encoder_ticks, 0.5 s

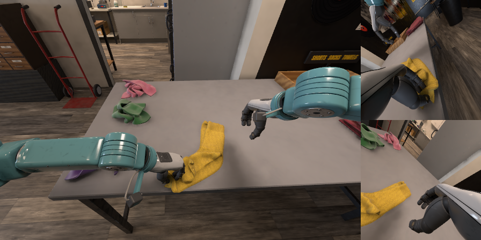R joints 117 59 -100 129 62 -75 74, 498 -220 952, 0 0 -100, 100 1 0, 42, tips 15 18 124, 21 76 125, 4 75 126. L joints 79 38 -85 129 52 -61 31, 392 27 835, 0 0 -100, -46 89 0, 15, tips 15 -31 124, 21 -61 125, 4 -60 125. Torso joints 220. Base. Head 0 43. Camera 188 0 1279, 73 0 -68, 0 -100 0
3375,2723,905,3514,2754,1200,2887,42,15,18,124,21,76,125,4,75,126,2945,2483,1082,3521,2639,1350,2399,15,15,-31,124,21,-61,125,4,-60,125,220,0,0,2048,2048,2536

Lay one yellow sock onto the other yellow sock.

3375,2723,906,3514,2755,1200,2887,42,15,18,124,21,76,125,4,75,126,2943,2483,1079,3518,2638,1349,2398,1,15,-38,124,21,-53,125,4,-52,125,220,0,0,2048,2048,2536
